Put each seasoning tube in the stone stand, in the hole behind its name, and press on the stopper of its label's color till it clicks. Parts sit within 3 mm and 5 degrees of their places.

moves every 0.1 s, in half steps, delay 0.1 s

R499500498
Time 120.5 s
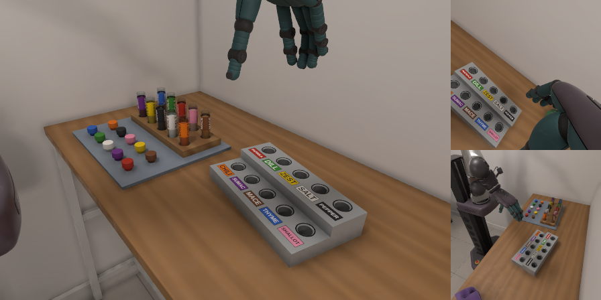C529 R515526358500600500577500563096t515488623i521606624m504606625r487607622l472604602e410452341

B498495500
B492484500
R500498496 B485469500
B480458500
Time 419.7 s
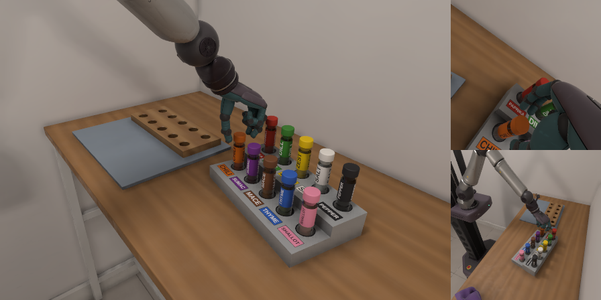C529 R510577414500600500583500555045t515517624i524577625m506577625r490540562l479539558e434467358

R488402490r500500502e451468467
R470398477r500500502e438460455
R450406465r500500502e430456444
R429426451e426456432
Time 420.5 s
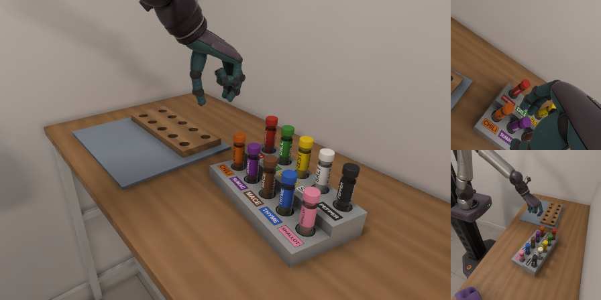C529 R494553403501600500583499555045t515517624i524577625m506577625r490540565l479539559e413455339

hold
hold
hold
R499498498
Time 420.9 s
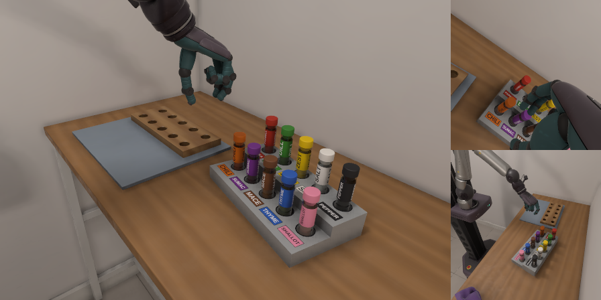C529 R492552401500600500584500555045t515517624i524577625m506577625r490540565l479539559e411454337

hold
hold
hold
hold
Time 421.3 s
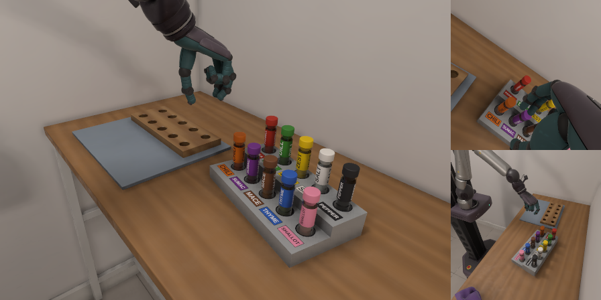C529 R492552401500600500583500555045t515517624i524577625m506577625r490540565l479539559e411454337

hold
hold
hold
hold
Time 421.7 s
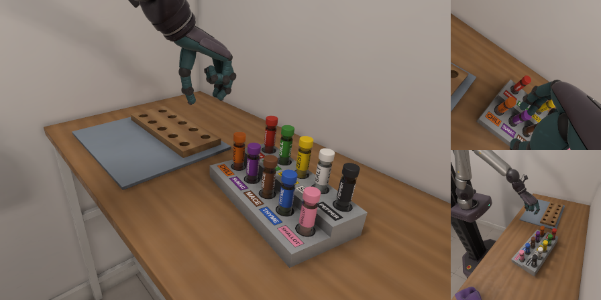C529 R492552401500600500583500555045t515517624i524577625m506577625r490540565l479539559e411454337

done
